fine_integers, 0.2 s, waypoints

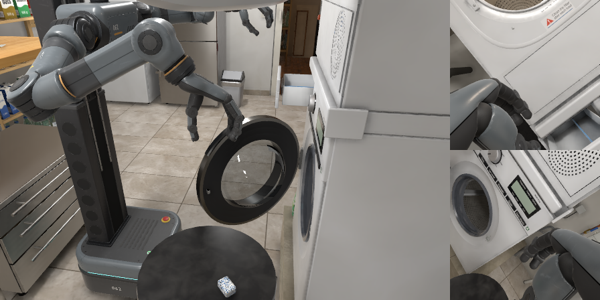R 552 -506 1080, 5 -15 -99, 94 34 0, 61, tips 17 8 124, 27 85 125, 6 85 124, -16 86 121. L 609 105 1224, 55 -3 -84, -84 3 -55, 33, tips 17 -23 123, 26 -71 124, 6 -73 124, -15 -75 121. Camera 682 -1104 1365, -15 87 -47, 99 17 0
55187,-50595,107997,17320,24624,-1390,6050,1699,829,12401,2705,8516,12491,560,8544,12438,-1607,8581,12117,60936,10472,122394,-18590,19393,-5899,3317,1748,-2267,12325,2574,-7122,12433,560,-7346,12418,-1506,-7463,12115

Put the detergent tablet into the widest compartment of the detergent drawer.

56667,-54166,104788,16223,24867,-1674,6123,1706,756,12399,2699,8551,12490,560,8536,12463,-1641,8558,12117,61165,11274,121291,-17733,18679,-6967,3878,1669,-1871,12319,2564,-7398,12401,560,-7438,12415,-1540,-7436,12112
